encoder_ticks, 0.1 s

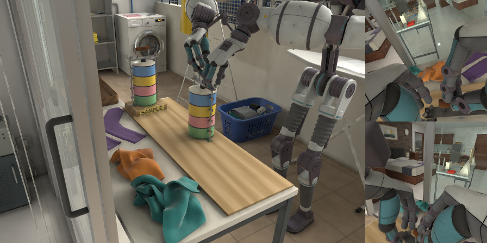R joints 91 44 -94 103 62 -31 63, 725 4 298, -2 52 -85, 95 28 15, 0, tips 25 50 153, 33 63 154, 8 67 156. L joints 82 39 -80 104 48 -78 86, 723 74 261, -3 -20 -98, -96 -27 9, 30, tips 21 -33 153, 34 -83 154, 9 -83 154. Torso joints 562. Base. Camera 1352 904 621, -46 -77 -45, -86 51 1
3081,2549,981,3216,2759,1695,2769,0,25,50,153,33,63,154,8,67,156,2986,2496,1134,3235,2590,1160,3028,30,21,-33,153,34,-83,154,9,-83,154,562,0,0,2048

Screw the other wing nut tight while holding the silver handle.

3076,2546,978,3211,2753,1695,2770,0,23,64,148,32,57,152,8,56,151,2987,2487,1138,3235,2578,1133,3067,22,21,-37,153,34,-79,154,9,-79,154,561,0,0,2048
